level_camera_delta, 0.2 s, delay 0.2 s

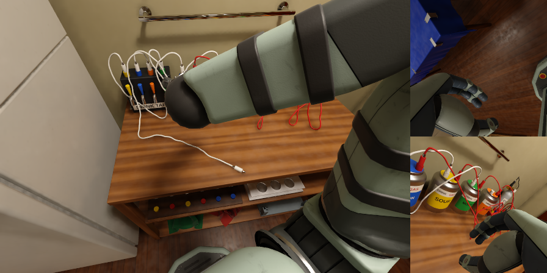R 34 310 360, -8 96 28, 64 -16 75, 26, tips 13 20 104, 20 59 105, 6 58 105, -8 34 55. L -414 334 -218, 78 63 4, 44 -59 68, 26, tips 13 -20 104, 20 -59 105, 5 -59 105, -8 -34 56. Base. Head -27 50. Camera 584, 1 77 64, 100 -1 0

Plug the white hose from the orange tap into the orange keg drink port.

R506501502499500501501t500499500i500500500m499500500r500500500 L506497502500500501500t500500500i500499500m500500500r500500500 B477411474
